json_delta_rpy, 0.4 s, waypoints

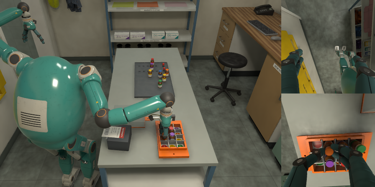R -107 -696 920, 2 -1 -100, 97 26 1, 14, tips 0 -15 145, 12 15 146, -12 16 146. L 376 355 1126, 0 0 -100, 0 -100 0, 126, tips 0 75 145, 12 -74 147, -12 -74 147. Base. Camera -884 -760 1772, 77 19 -61, 24 -97 0

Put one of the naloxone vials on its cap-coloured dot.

{"right": {"position": {"x": -0.1, "y": 0.1, "z": -4.1}, "grip": 0.15, "thumb": {"thumb_x": 0.0, "thumb_y": -3.1, "thumb_z": 0.3}, "index": {"index_x": 0.0, "index_y": 2.9, "index_z": 0.0}, "middle": {"middle_x": 0.0, "middle_y": 3.2, "middle_z": 0.0}}, "left": {"position": {"x": -0.1, "y": 0.0, "z": 0.0}}}
